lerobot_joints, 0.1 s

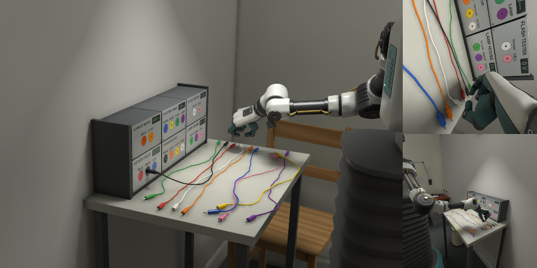R joints -4 51 85 24 -41 -8, 434 -621 55, 7 -53 -84, 99 13 0, 5, tips 18 33 106, 18 62 108, 6 43 74, -10 40 66, -21 39 59. Torso joints 439. Base. Camera 296 1158 621, 15 -94 -30, -99 -17 2
{"j1.pos": -4.3, "j2.pos": 51.0, "j3.pos": 84.5, "j4.pos": 23.9, "j5.pos": -40.5, "j6.pos": -8.4, "grip.pos": 5, "thumb_x.pos": 17.8, "thumb_y.pos": 32.9, "thumb_z.pos": 105.9, "index_x.pos": 18.3, "index_y.pos": 61.6, "index_z.pos": 107.5, "middle_x.pos": 6.2, "middle_y.pos": 43.3, "middle_z.pos": 74.3, "ring_x.pos": -9.9, "ring_y.pos": 40.0, "ring_z.pos": 65.7, "little_x.pos": -21.4, "little_y.pos": 39.4, "little_z.pos": 59.2, "t1.pos": 439.0, "forward.pos": 0.0, "left.pos": 0.0, "turn_left.pos": 0.0}

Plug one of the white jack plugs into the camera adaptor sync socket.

{"j1.pos": 0.0, "j2.pos": 51.0, "j3.pos": 78.2, "j4.pos": 34.6, "j5.pos": -39.1, "j6.pos": -29.2, "grip.pos": 5, "thumb_x.pos": 17.8, "thumb_y.pos": 32.7, "thumb_z.pos": 106.0, "index_x.pos": 18.3, "index_y.pos": 61.7, "index_z.pos": 107.6, "middle_x.pos": 6.2, "middle_y.pos": 43.3, "middle_z.pos": 74.5, "ring_x.pos": -9.9, "ring_y.pos": 40.0, "ring_z.pos": 65.8, "little_x.pos": -21.2, "little_y.pos": 39.5, "little_z.pos": 59.3, "t1.pos": 439.0, "forward.pos": 0.0, "left.pos": -0.2, "turn_left.pos": 0.0}
